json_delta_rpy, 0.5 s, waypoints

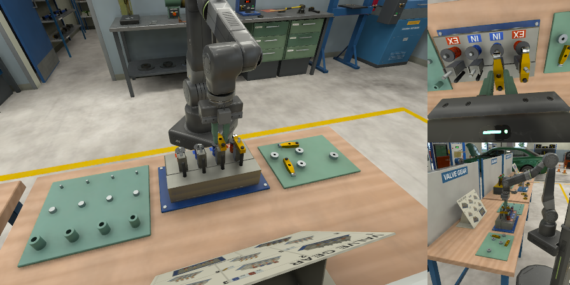R 359 235 171, 0 0 -100, -64 77 0, 19. Base. Camera 819 437 561, -70 -34 -63, -43 90 -1

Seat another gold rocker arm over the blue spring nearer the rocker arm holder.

{"arm": {"position": {"x": 0.0, "y": 0.0, "z": -14.0}, "rotation": {"roll": -0.1, "pitch": -0.1, "yaw": -0.4}, "grip": 0.14}, "base": {"forward": -0.4, "left": 0.4, "turn_left": 0.0}}
